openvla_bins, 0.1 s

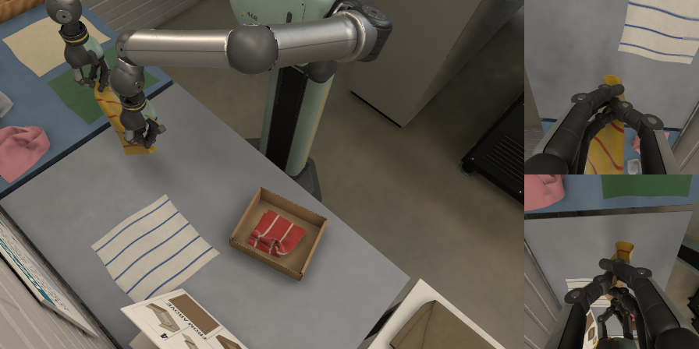R -453 -249 1160, -1 56 83, 66 -62 43, 0, tips 0 -3 145, 23 -8 143, 0 13 149, -23 -3 143. L -325 -99 1172, -8 51 86, -67 62 -42, 0, tips 0 5 143, 23 8 143, 0 -11 148, -23 4 143. Base. Camera 1202, 8 -50 -86

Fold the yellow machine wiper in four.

129 129 127 131 124 130 0 128 128 128 128 128 128 128 128 128 128 128 128 127 130 132 128 128 128 0 128 128 128 128 128 128 128 128 128 128 128 128 128 128 128
